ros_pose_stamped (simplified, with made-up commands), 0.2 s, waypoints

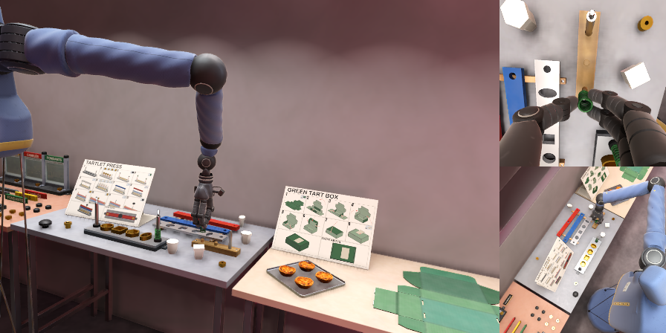R 507 -695 909, 0 0 -100, -99 16 0, 13, tips 0 -18 176, 15 18 178, -15 18 178. Base. Camera -900 -1172 1419, 96 20 -17, 22 -97 7
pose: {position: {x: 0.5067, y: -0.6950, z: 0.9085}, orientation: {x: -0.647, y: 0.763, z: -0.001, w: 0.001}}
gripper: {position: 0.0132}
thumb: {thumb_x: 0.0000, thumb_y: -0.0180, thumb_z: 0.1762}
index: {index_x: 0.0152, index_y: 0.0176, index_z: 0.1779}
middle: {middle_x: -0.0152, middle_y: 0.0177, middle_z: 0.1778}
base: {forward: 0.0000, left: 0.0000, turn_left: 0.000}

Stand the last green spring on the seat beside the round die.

pose: {position: {x: 0.5051, y: -0.6694, z: 0.9443}, orientation: {x: -0.647, y: 0.762, z: 0.001, w: -0.001}}
gripper: {position: 0.0003}
thumb: {thumb_x: 0.0000, thumb_y: -0.0095, thumb_z: 0.1730}
index: {index_x: 0.0152, index_y: 0.0105, index_z: 0.1754}
middle: {middle_x: -0.0152, middle_y: 0.0105, middle_z: 0.1752}
